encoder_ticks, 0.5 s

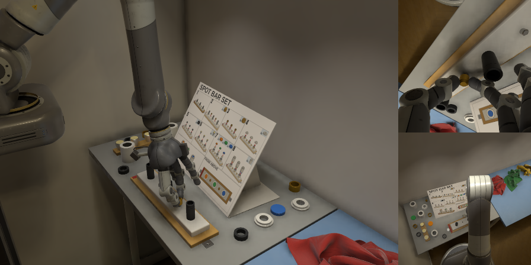R joints 13 41 -9 137 40 -10 -99, 407 -189 67, 10 -23 -97, 71 70 -9, 14, tips 0 -21 175, 30 95 177, 0 17 177, -30 94 177. Torso joints 869. Camera 76 -922 664, 43 78 -45, 87 -49 -2
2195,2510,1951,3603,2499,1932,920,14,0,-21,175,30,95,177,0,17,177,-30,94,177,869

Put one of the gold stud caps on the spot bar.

2205,2521,1961,3598,2496,1921,928,0,0,-15,173,30,94,177,0,8,174,-30,94,177,869
